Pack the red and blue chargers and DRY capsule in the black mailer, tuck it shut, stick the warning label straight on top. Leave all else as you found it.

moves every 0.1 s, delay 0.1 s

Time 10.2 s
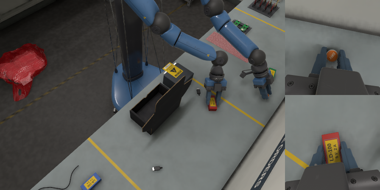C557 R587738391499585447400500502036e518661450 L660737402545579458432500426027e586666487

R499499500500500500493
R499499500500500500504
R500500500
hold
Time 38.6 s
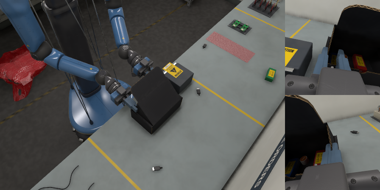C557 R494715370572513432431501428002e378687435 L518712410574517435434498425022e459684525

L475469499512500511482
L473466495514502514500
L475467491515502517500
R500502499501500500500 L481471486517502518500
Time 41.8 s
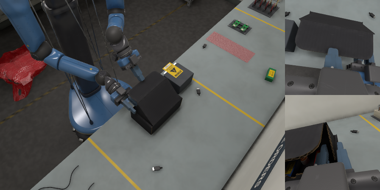C557 R494716370572514432431502428022e378687435 L499700401551571452431500428000e464687503

R485496512501499502497
R483492510502498504500
R484490506502498506500
R487491501502498507500
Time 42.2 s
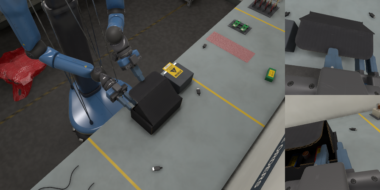C557 R488714374572517433432501427022e371686437 L499700401551571452431500428000e464687503

R490492498502497507493
R492492496502497507500
R493491496503496508497
R494491495503495509500
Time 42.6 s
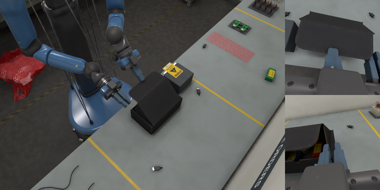C557 R483710374572527437435496424012e366686439 L499700401551571452431500428000e464687503

R495490494503495509500
R497489494504493509500
R501487494504490511492
R506484493505486512500
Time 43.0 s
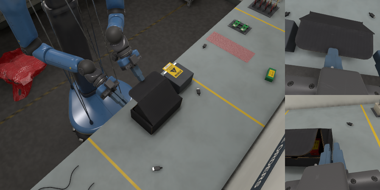C557 R480705371573540445443492418008e367686441 L499700401551571452431500428000e464687503

R513482492506482513500
R520480492506479513500
R525481493506476514500
R528486494505474514500
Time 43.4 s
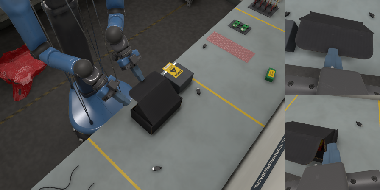C557 R486697368575558468467490406000e381687433 L498700401551571452431500428000e464687503

R531491495504472513500
R532497497504471513500
R533504499503470512500
R533510501501470511500
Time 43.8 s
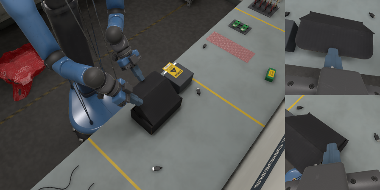C557 R499693366567574503510494401000e404681413 L499700401551571452431500428000e464687503

R531513503500473509500
R527513504499477507500
R523514507499483505500
R518514511499490503500
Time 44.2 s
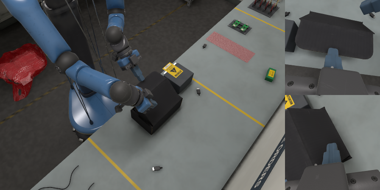C557 R513698367550582528551499414000e423669399 L499700401551571452431500428000e464687503

R514514512499495502500
R511513513
R507509510
R503504505
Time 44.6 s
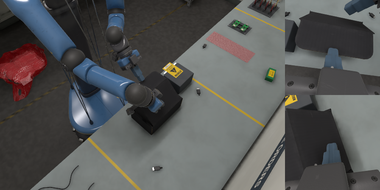C557 R520704372544584532559500420000e430664399 L499700401551571452431500428000e464687503

hold
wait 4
L500501500
hold
hold
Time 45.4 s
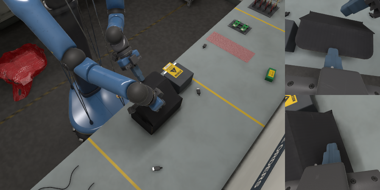C557 R521705373544584532559500419000e430665400 L499700401551571452431500428000e464687503

hold
R498503501
R496506502
R496507503
R496506503 L501502499
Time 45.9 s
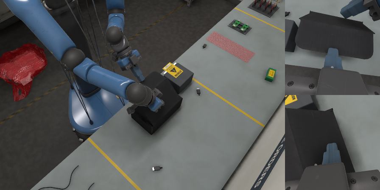C557 R519708374544584532559500419000e428666401 L499701401551571452431500428000e464687504

R498504502 L502510498497500497500
L503519496494500493500
L506521493493500492500
R499501501 L509518490493500493500
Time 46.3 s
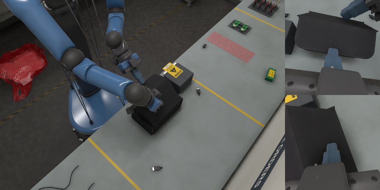C557 R519708374544584532559500419000e428667401 L500707399556564447431500428000e463687508

L512516488494500495500
R498503502 L514513486495500495500
L513509486494500494500
R497504503 L512505488493500493500
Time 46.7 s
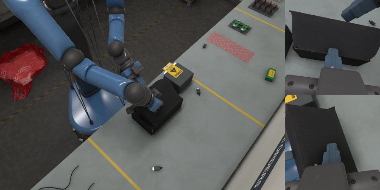C557 R519708374544584532559499419000e428667401 L505713394561554442431500428000e463687508

R497505503 L511503491493500493500
R497507504 L508502493493500494500
R496508504 L504501496495500495500
R496507504 L500501499497500496500
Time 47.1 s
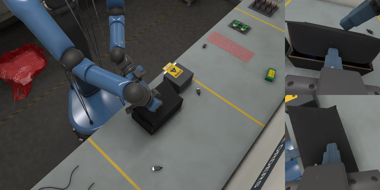C557 R518710375545584532559499419000e427668402 L508715391565543437431500428000e463687508

R496508504 L498501502497500497500
R496508504 L497500503
R497507503 L497500503
R497507503 L498500503
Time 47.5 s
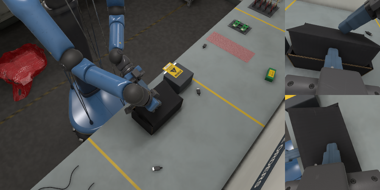C557 R517712376544584532559499419000e426669403 L507715392566539436431500428000e463687509

R498506502
hold
hold
R499505500500501500500
R498508499500502501500 L498500501
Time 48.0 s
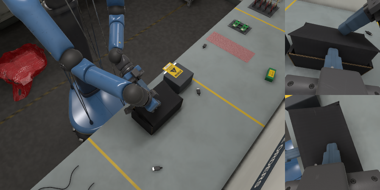C557 R517713376544584532559500419000e425669403 L506715393566539436431500428000e463687510

R498510499 L493497507
R499510500 L488494515501501499514
R499509501500500500500 L489492528508504494500
R499509501 L494491540516508488533
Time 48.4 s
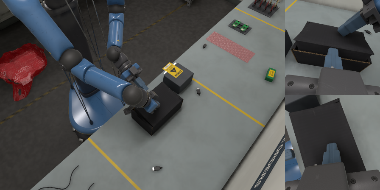C557 R516716377544584532558501418000e424670404 L502713398566540436430503429000e464686517

R499509501 L505493546523512483500
R500508500 L515496546528516479532
R500508500 L519497544530517479500
R500508500 L518497543529517480500
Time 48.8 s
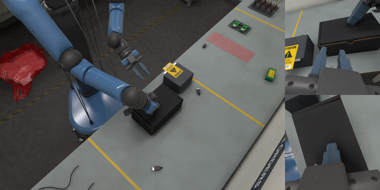C557 R516719377544584532558500418000e424670404 L505710418565545439424545453038e460681535

L516497540527517481500
R500503500 L515498538525516482500
R500497500 L515498534522515484500
R500489499500500500510 L514498531520514486500
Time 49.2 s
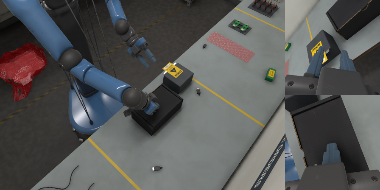C557 R516720377545584532558500418000e424670404 L511709434563551442433573491038e451676544

R496478491501497498507 L512498528518513487500
R490472483502493497510 L510498525517512489500
R487472478503491497500 L509498522514510491500
R487475477503491497509 L507499517511508492500
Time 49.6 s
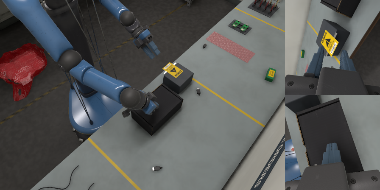C557 R514712373545582535562500421004e424669401 L517708447562556444449582525038e434671544

R490481480503492497500 L504499509507505495500
R493488487502494498500
R496494494
hold
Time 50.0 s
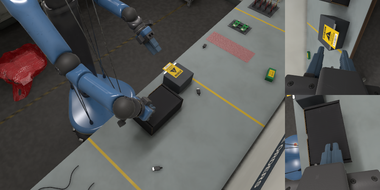C557 R509703365544579544571500429004e425664393 L519708451561557446457582538038e427670540

hold
hold
L500500500
R500500500
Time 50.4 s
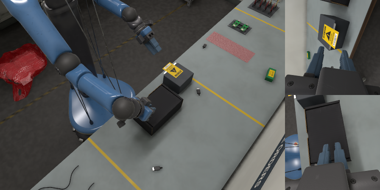C557 R509703364543579544571500429013e425664393 L519708452561557446457582538038e427670540

hold
hold
L506505496500501500500
L512511491
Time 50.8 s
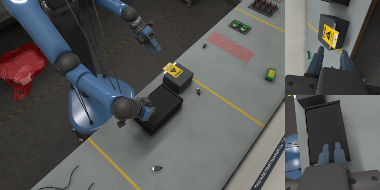C557 R509703364543579544571500429013e425664393 L520709451561557445457582538038e427671539

L518515486500501500500
L521518483500502500500
L521519483
L519517485
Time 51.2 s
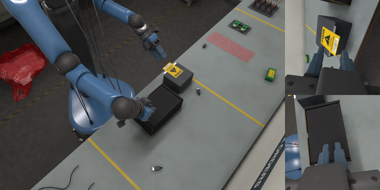C557 R509703364543579544571500429013e425664393 L527716445560557444458582539038e431676532

L515514487
L511511489500500500462
L506505493
L502501498
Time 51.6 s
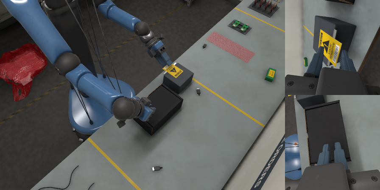C557 R509703364543579544571500429013e425664393 L534722439560557444458582539036e439681525

hold
hold
hold
L498502501
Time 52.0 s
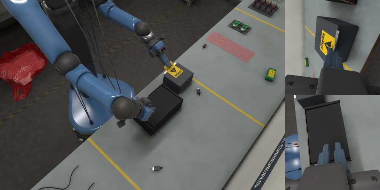C557 R509703364543579544571500429013e425664393 L534721439560556444459583538000e439681525

L500494500
L502485498
L504476496
L502472497
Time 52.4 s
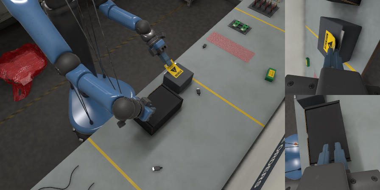C557 R509703364543579544571500429013e425664393 L535717438560557444458582539000e439681524

L496470501
L489472501
L485480485
L485489466500501500500
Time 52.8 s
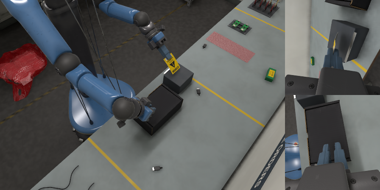C557 R509703364543579544571500429013e425664393 L531704436560557444458582539000e442681526

L486495451
L487498443500501500500
L487499439
L487500440
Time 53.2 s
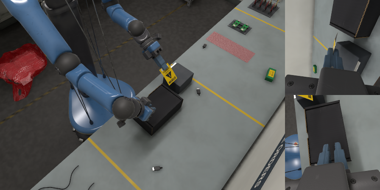C557 R509703364543579543571500429013e425664393 L526702415560557443459582539000e454685520

L486500441500501500500
L486501442
L486502448500501501500
L486503458
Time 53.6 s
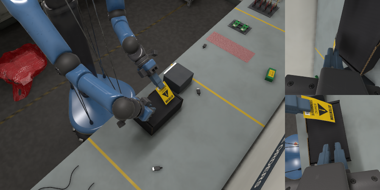C557 R509703364543579544571500429013e425664393 L520703389559557443459582540000e464687500

L485506479500501500500
L485508498
L491505505
hold
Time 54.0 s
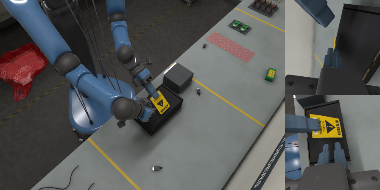C557 R509703364543579544571500429013e425664393 L514706381559557443459582540000e466686492

hold
hold
L500506500
R501501501 L500512501
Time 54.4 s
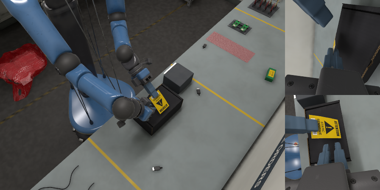C557 R509703364543579544571500429013e425664393 L514706381559557443459582540000e466686492

R506504506 L499514503
R513509512 L497513504
R521515518 L496513505
R525519521 L496513505
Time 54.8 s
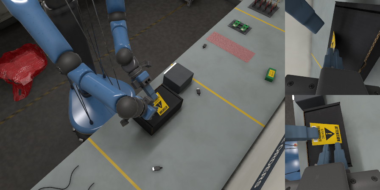C557 R513706368543579544571500429013e426664394 L513712382559557443459582540000e465687494

R522519519 L496513504
R516516514 L496512503
R509514510 L497507502
R505513508
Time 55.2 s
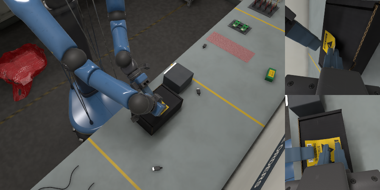C557 R522714375543579544571500430013e431662397 L512717384559557443459582540000e465687496

R502514506
R500514504 L500500500500501500514
R499508502
L500499500
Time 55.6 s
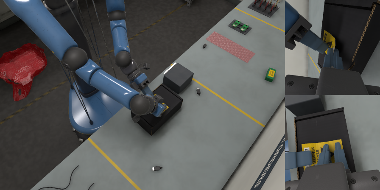C557 R522719377544579544571500429013e432662398 L512718384558557442460582540000e465687497

hold
L499499501
L495495505
L492489510500499500507
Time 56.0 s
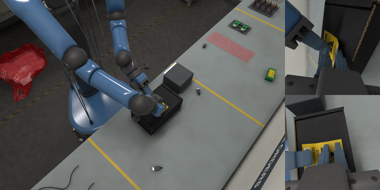C557 R522719378544579544571500429013e432662398 L511717385558557442460582541014e465687497

L490486515501499501500
L489485521502500502519
R498495502 L492486526502500503500
R496488505 L496488529503500504526
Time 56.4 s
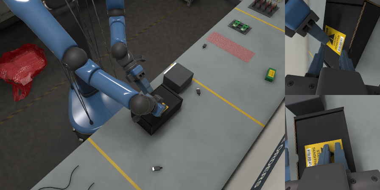C557 R522719378544579544571500429013e432662398 L506711392557559443458581542040e464687503

R489487512 L498489529504500504500
R482493518 L498490529505500504527
R482501517 L498491529505500504500
R487506513 L499491529504500504519
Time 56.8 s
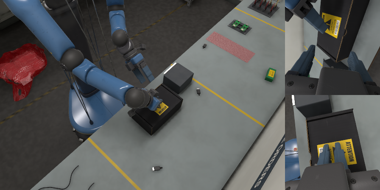C557 R516716384544579543571500429013e424670404 L505706407553567448452574547081e462686514

R494511507 L500493525504500504500
R499513502 L500495519503500503500
R500509500 L500497510
L500499502501500500500
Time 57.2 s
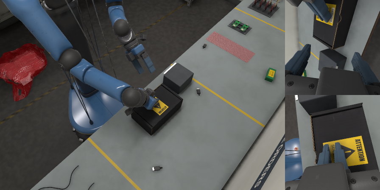C557 R514720386544579544571500429012e423672405 L505703415549571450449570550094e460686519

hold
hold
R498494498
R496485497500501501513 L500500500
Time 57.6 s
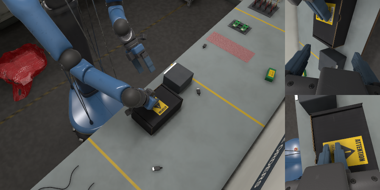C557 R514720386544579544571500429013e423672405 L505703415550572451449570551094e460685519

R490477493500504500500
R482473489500508500533
R475473485500513500500
R470474482500516500540
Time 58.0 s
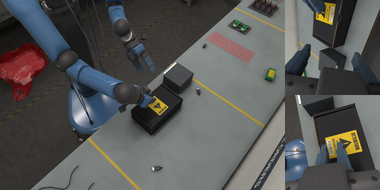C557 R508709382547579539564500423028e418674406 L505703415549572451449570551094e460686519

R469476481501517500530
R469477481501517500535
R470478482500516500500
R472479483500515500516
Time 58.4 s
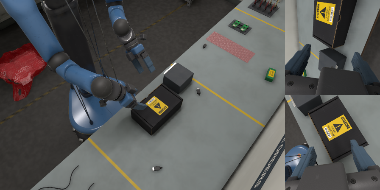C557 R493697372557579524539500408085e406680410 L505703415549572451449570551094e460685519

R477484486500512500500
R484489491500508500500
R492494495500504500500
hold
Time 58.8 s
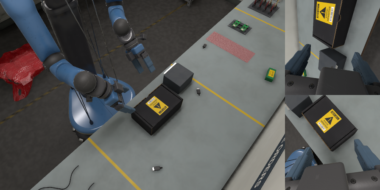C557 R485692368560579516527500404094e402681411 L505703416550572451449570551094e460685519

hold
hold
hold
hold
